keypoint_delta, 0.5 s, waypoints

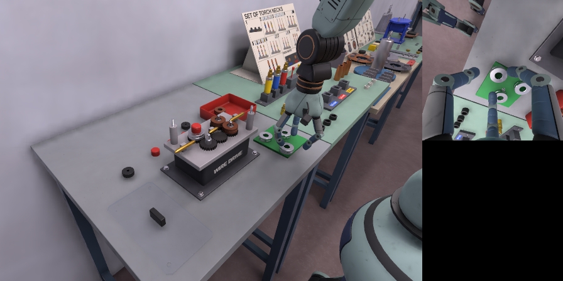R 240 412 581, 0 100 0, -72 0 70, 58, tips 0 -35 147, 33 19 147, -32 19 147. Base. Camera 467, 2 59 81, 100 -3 0

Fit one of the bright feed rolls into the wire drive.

R501528498504500496497500502t500500500i500500500m500500500
